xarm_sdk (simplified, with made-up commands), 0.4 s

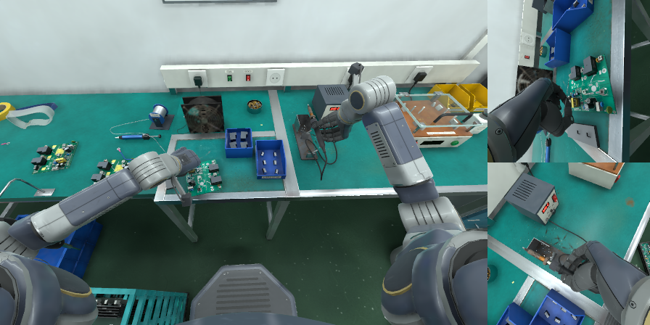R 573 -280 145, 39 55 -74, 17 -83 -53, 12, tips 15 34 124, 21 62 125, 5 59 125, -12 57 122, -27 57 109. L 472 183 53, 28 37 -89, -70 71 7, 0, tips 16 -42 107, 19 -51 108, 6 -44 65, -10 -42 57, -21 -41 52. Base. Head -2 54. Camera 106 -3 606, 58 -2 -81, -4 -100 0
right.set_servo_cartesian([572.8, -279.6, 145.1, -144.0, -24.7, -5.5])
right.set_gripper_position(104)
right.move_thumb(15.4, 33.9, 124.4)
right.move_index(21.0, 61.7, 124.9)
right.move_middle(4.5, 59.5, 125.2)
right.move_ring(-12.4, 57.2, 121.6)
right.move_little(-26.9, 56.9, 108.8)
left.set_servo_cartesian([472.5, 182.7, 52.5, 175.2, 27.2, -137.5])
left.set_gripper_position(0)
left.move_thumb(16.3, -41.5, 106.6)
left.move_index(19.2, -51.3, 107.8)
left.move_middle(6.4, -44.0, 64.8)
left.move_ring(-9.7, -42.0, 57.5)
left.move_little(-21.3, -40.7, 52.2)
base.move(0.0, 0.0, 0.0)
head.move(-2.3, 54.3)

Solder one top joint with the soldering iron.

right.set_servo_cartesian([592.4, -285.3, 108.6, -142.1, -23.4, -8.6])
right.set_gripper_position(0)
right.move_thumb(11.4, 61.9, 112.1)
right.move_index(21.1, 55.1, 122.9)
right.move_middle(5.3, 44.6, 117.4)
right.move_ring(-11.2, 51.9, 119.6)
right.move_little(-26.8, 56.8, 108.8)
left.set_servo_cartesian([472.3, 182.9, 52.6, 175.3, 27.1, -137.5])
left.move_thumb(17.6, -46.9, 103.7)
left.move_index(19.3, -47.1, 105.5)
left.move_middle(6.3, -44.0, 64.7)
left.move_ring(-10.1, -41.9, 57.4)
left.move_little(-20.6, -39.9, 52.8)
base.move(-0.1, 0.0, 0.0)
